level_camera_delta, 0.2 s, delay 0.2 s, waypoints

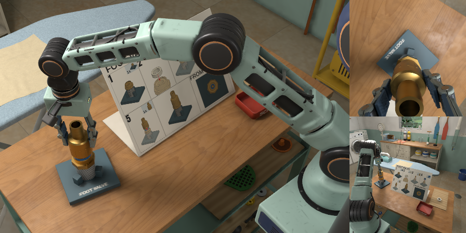R -245 916 724, 0 100 1, -100 0 8, 58. Base. Camera 1097, 0 75 66, 100 -1 0

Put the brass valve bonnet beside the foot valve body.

R509459498500500500490 B500500500
